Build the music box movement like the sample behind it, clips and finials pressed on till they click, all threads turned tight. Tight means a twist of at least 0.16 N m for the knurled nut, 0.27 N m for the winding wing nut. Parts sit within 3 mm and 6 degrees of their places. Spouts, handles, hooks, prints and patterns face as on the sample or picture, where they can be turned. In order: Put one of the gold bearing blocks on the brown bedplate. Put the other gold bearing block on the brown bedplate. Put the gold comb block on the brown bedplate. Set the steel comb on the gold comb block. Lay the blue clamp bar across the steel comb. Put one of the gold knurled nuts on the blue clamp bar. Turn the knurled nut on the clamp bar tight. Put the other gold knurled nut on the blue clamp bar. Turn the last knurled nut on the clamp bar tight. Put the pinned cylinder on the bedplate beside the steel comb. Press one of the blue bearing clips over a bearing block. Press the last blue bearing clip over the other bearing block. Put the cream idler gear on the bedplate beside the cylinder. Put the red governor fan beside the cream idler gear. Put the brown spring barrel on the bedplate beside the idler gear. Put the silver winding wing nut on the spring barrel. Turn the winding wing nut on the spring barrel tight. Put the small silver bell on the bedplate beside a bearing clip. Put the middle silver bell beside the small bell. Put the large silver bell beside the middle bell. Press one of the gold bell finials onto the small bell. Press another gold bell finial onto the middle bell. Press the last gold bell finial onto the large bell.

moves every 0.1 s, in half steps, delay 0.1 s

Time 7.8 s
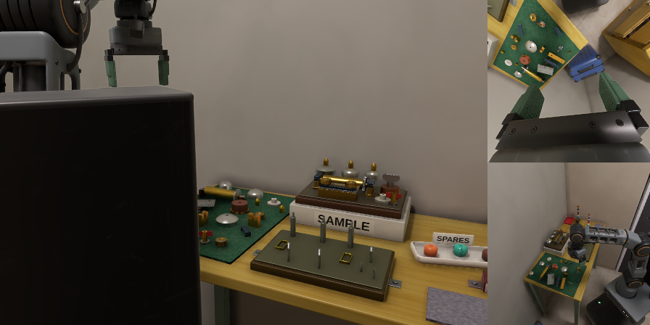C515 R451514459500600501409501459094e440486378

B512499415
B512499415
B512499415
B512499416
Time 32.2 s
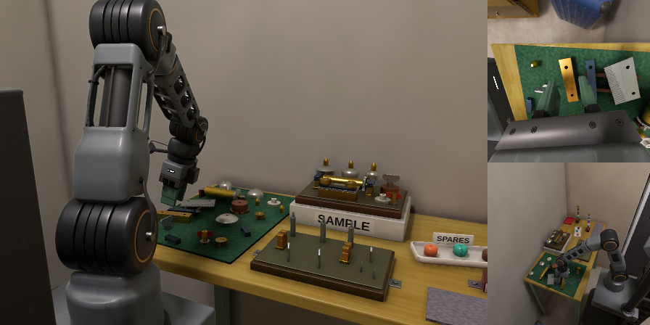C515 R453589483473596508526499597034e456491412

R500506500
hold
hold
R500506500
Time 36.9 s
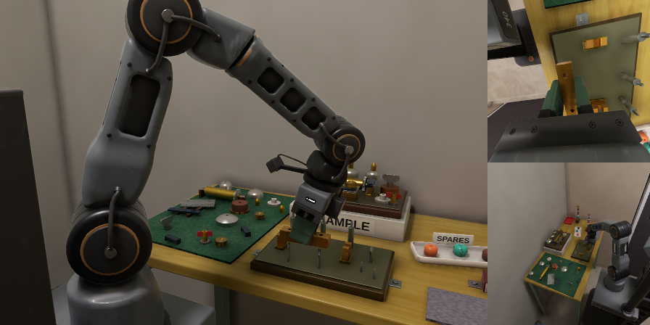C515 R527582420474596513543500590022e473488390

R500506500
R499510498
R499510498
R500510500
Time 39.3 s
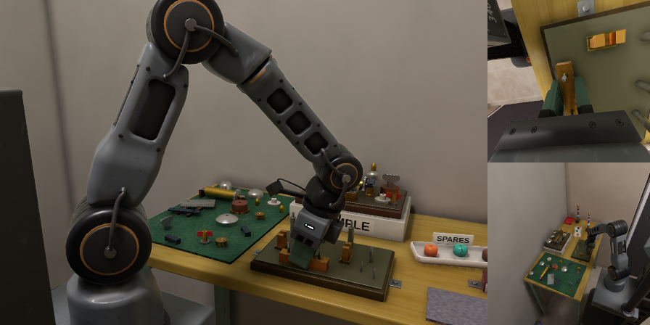C515 R527594420474596513543500590022e480491393

R498502501500500500510
R498500501500500500508
hold
R500500500
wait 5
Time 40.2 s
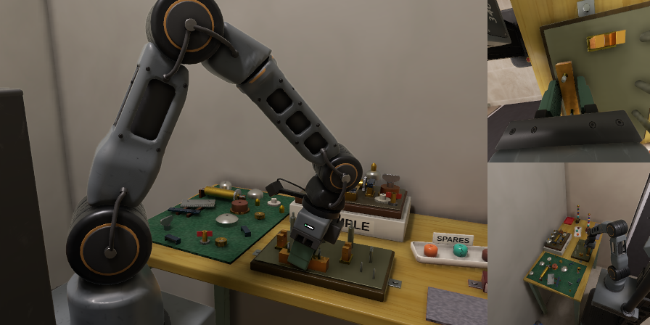C515 R527594420474596513543500590030e480491393

hold
R500488500
R498474501500500500533
R494454506500498500500
R487442517499496498500
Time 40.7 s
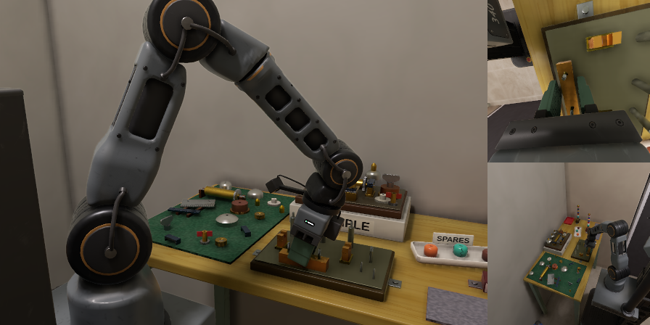C515 R527590420474596513542500591030e476489392

R471448544500494496500
R455464568500492493500
R446482579499490491500
R442494584499488494500
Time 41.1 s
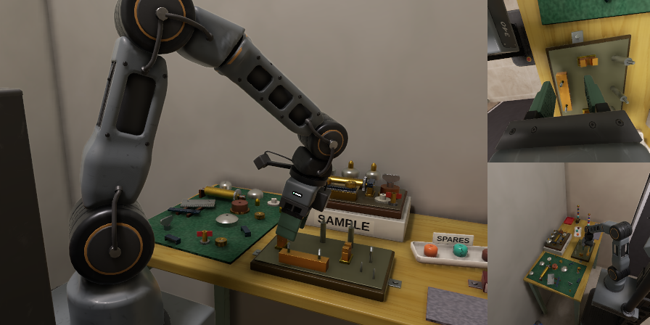C515 R520580431478597511538498593059e467487392

R442500584499488494500
R444502585500490493500
R443502586500490493500
R441502587500490493500
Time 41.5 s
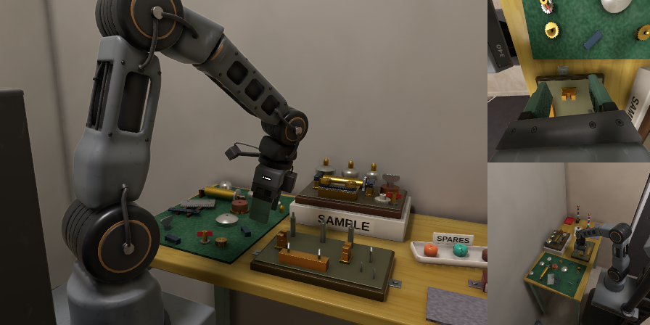C515 R507580449482598508530497595063e464487396

R443502586500490493500
R443500586500490493500
R443500586499490494500
R443502586499490494500
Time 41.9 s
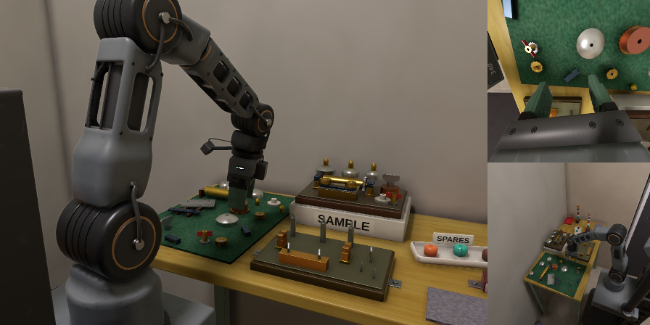C515 R494580467487599506522497597063e462488403

R443502586499490494500
R443502586499490494500
R441502587499488494500
R441502587499488494500
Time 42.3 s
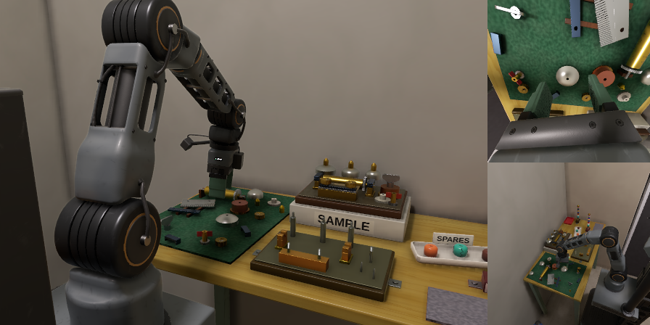C515 R482580485492600504515498599063e461492414

R443508586500490493500
R448516580499490494500
R458536562497490492500
R472552541499490494500
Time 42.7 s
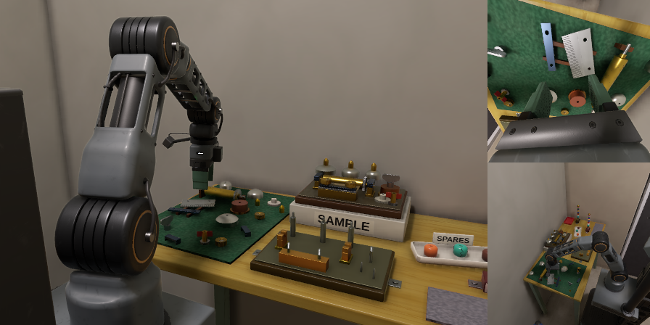C515 R469582503497600502506499600063e458499427

R487546520500492496500
R497530507501494497500
R500514500
hold
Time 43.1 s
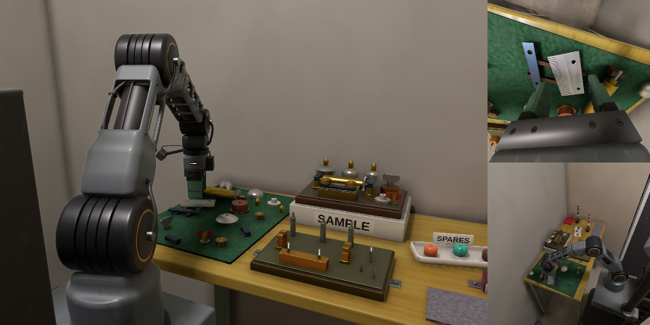C515 R467591506500600501501499600063e457502432

hold
R500500500
R500502500
R500506500
R500512500
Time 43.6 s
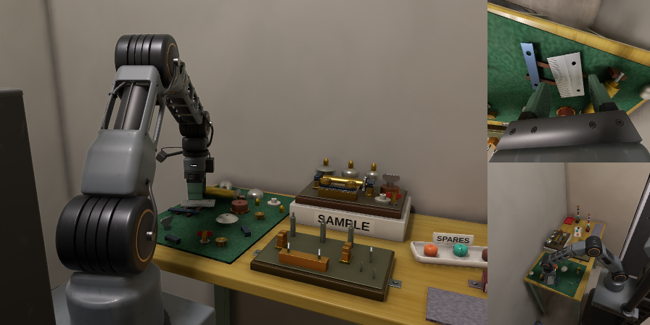C515 R467592507500600501501499600063e457502432

R500522500
R502530499499500498500
R502526499
R500516500500500500482
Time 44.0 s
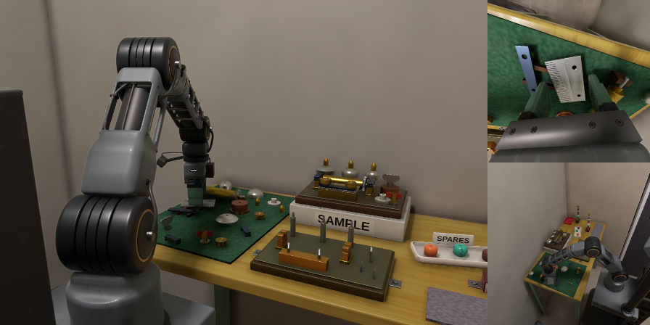C515 R467597506501600500501500600063e457504434

hold
hold
hold
hold
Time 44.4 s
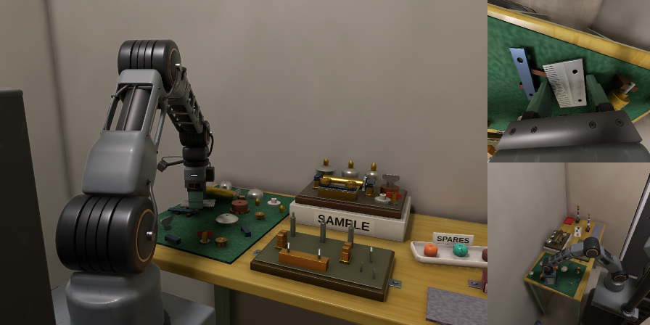C515 R467598506500600501501499600051e458504434

hold
R500498500
R500490500500500500492
R500474500500498500500
R503448498500488500500
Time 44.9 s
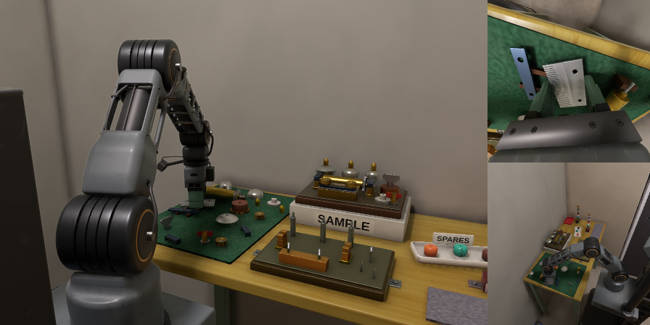C515 R467597506500600500501500600050e457504433

R508428490500476500500
R525428465500454500500
R544442439500436500500
R559468421500428500500
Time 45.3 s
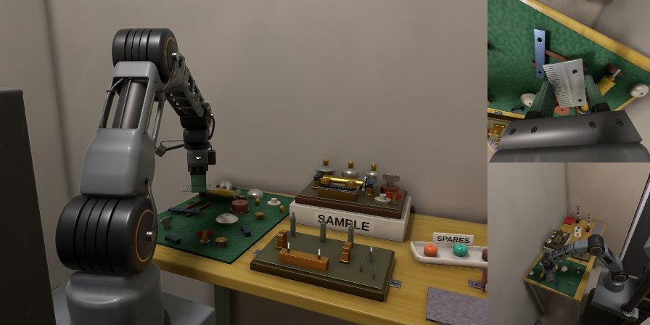C515 R471583501501600501475499597050e458496423

R563488413499426498500
R567498411499426498500
R567500411499426498500
R567500411499426498500
